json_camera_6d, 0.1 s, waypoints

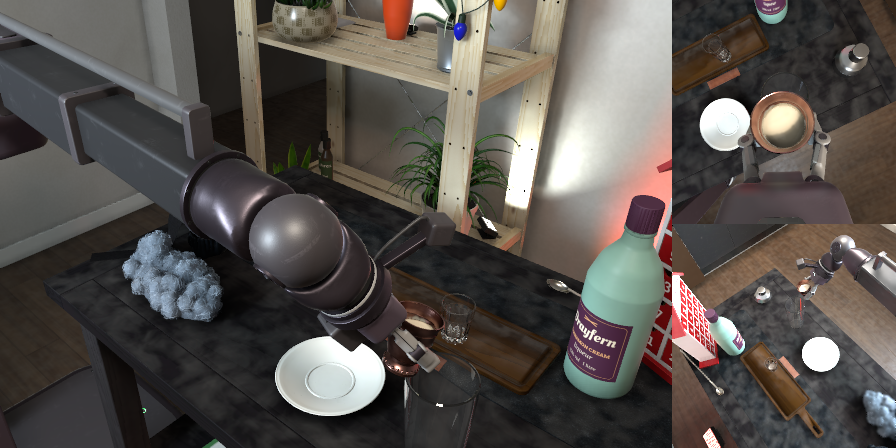R 77 118 614, 55 54 64, 43 48 -77, 42. Camera 1552, 0 -86 -52
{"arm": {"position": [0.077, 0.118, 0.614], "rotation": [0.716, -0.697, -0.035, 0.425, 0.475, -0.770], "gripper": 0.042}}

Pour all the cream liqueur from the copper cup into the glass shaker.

{"arm": {"position": [0.077, 0.118, 0.614], "rotation": [0.715, -0.698, -0.036, 0.425, 0.475, -0.770], "gripper": 0.032}}
